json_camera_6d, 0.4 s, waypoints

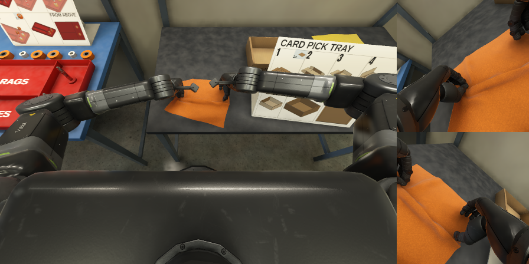R 115 -180 661, -7 38 92, -11 -92 37, 48, tips 15 16 124, 21 76 125, 4 80 126, -13 77 121, -27 79 109. L -84 -166 676, 7 37 93, -4 93 -37, 0, tips 19 -54 118, 23 -57 126, 5 -53 124, -13 -50 122, -28 -52 109. Base. Head 0 66. Camera 573, 0 -39 -92
{"right": {"position": [0.115, -0.180, 0.661], "rotation": [-0.992, 0.071, -0.105, -0.105, -0.922, 0.373], "gripper": 0.048, "thumb": [0.015, 0.016, 0.124], "index": [0.021, 0.076, 0.125], "middle": [0.004, 0.080, 0.126], "ring": [-0.013, 0.077, 0.121], "little": [-0.027, 0.079, 0.109]}, "left": {"position": [-0.084, -0.166, 0.676], "rotation": [0.997, 0.006, -0.080, -0.036, 0.928, -0.371], "gripper": 0.000, "thumb": [0.019, -0.054, 0.118], "index": [0.023, -0.057, 0.126], "middle": [0.005, -0.053, 0.124], "ring": [-0.013, -0.050, 0.122], "little": [-0.028, -0.052, 0.109]}, "base": [0.000, 0.000, 0.000], "head": [0.001, 1.152]}

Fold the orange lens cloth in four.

{"right": {"position": [0.112, -0.167, 0.648], "rotation": [-0.999, 0.023, -0.029, -0.031, -0.936, 0.351], "gripper": 0.056, "thumb": [0.015, 0.011, 0.124], "index": [0.021, 0.082, 0.125], "middle": [0.004, 0.083, 0.125], "ring": [-0.013, 0.083, 0.121], "little": [-0.027, 0.085, 0.109]}, "left": {"position": [-0.085, -0.165, 0.679], "rotation": [0.997, 0.007, -0.077, -0.035, 0.927, -0.374], "gripper": 0.000, "thumb": [0.021, -0.077, 0.102], "index": [0.019, -0.034, 0.115], "middle": [0.005, -0.045, 0.120], "ring": [-0.013, -0.050, 0.122], "little": [-0.028, -0.053, 0.109]}, "base": [0.000, 0.000, 0.000], "head": [0.001, 1.151]}
